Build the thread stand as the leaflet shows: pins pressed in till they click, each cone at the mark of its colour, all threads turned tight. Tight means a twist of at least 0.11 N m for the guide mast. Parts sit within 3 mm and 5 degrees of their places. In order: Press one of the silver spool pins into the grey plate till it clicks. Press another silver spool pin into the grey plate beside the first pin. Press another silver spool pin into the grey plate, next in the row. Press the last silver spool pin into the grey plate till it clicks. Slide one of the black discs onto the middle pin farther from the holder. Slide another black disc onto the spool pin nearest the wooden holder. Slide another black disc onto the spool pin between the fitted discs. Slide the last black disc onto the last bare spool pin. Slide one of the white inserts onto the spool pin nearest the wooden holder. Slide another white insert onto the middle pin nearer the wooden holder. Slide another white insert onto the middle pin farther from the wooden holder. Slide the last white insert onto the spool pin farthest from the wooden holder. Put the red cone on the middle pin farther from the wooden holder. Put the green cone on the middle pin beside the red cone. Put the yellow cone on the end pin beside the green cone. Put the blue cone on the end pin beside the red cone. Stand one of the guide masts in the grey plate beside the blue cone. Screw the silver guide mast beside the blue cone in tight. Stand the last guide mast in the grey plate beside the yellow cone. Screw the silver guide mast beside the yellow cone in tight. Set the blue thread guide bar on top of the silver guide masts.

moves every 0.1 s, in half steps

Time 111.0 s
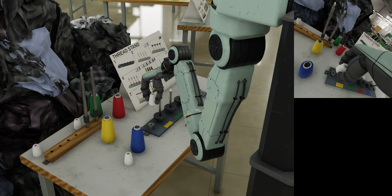C531 R510690565500600499433500574024t520532648i531575650m509574650r487551567e553689482

R539498596
R537506590
R528514571
R515520543502502501500
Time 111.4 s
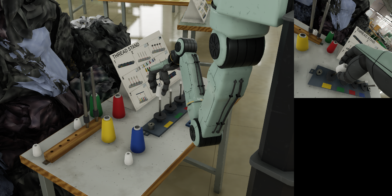C531 R517692583500600499433500574024t520532648i531575650m509574650r487551567e553685495

R507518519
R502508505503502499500
hold
hold
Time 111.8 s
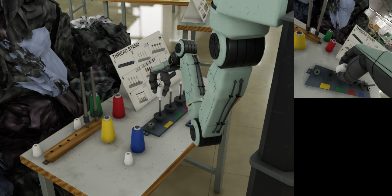C531 R518694584500600500434500575024t520532648i531575650m509574650r487551567e554685495

hold
R497510501503500499500
R497518501
R497524501503500499500
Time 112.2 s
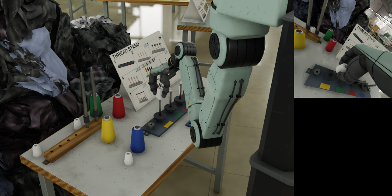C531 R517697585500600501434499575024t520532648i531575650m509574650r487551567e554685493

R499532502
R500550500
R501564498
R501570498
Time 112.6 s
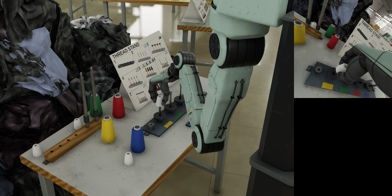C531 R517709585500600501434499575024t520532648i531575650m509574650r487551567e554687488

R500570500
R500554500
R498538499
R500522500
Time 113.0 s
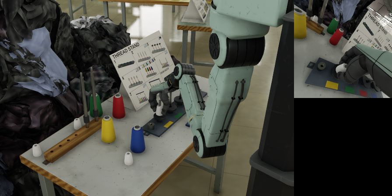C531 R517719585500600502434499575024t520532648i531575650m509574650r487551567e555688484

R501516498
hold
hold
hold
R500498500t500505499i500497499m500497499
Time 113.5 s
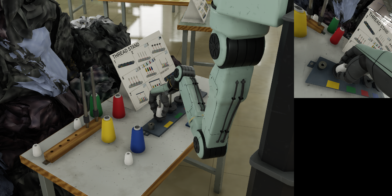C531 R517721585500600502434499575024t520532648i531575650m509574650r487551567e555688483

R500496500t499500500i500499500m500499500
R500494500t500499500i500501500m500501500
R500492500
R500482500t501500500i500502500m500501500
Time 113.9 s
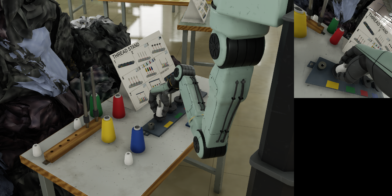C531 R517720585500600502434499575027t519530648i531577650m509575650r487551567e555688484

R500468500t500499500m500501500
R498448499498498499500t500495500i500505500m500505500r500500501
R494434493498496499500t500492500i500509500m500512500r500498506
R485436475500490500500t500492500i500511500m500513500r500497508
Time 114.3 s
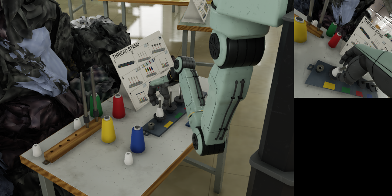C531 R517709584501600502433499574037t519526648i531582650m509581650r487551569e554687487

R474448452500484500500r500497508
R462460431498480499500t500499500r500499506
R453474416497476501500t500501500r500500504
R451484411497472501500
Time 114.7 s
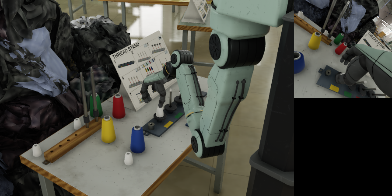C531 R509700570500600502423499564049t519522648i531590650m509590650r487548578e553688483

R451490411498468499500r500500502
R452494409498466499500
R453498407496466500500
R453500407496466500500
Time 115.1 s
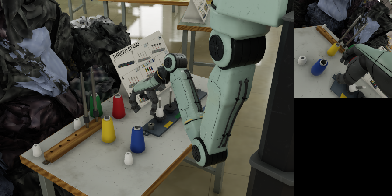C531 R499698550501600502410500543049t519522648i531590650m509590650r487548580e553690475

R455504408497466501500
R455512408497466501500
R457520409497468501500
R461536415497470501500
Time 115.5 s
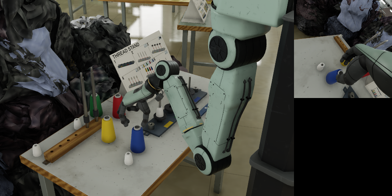C531 R489700530501600501402500519049t519522648i531590650m509590650r487548580e555691467

R466554427497472501500
R475568444497476501500
R486574465499482502500
R494562484499488502500
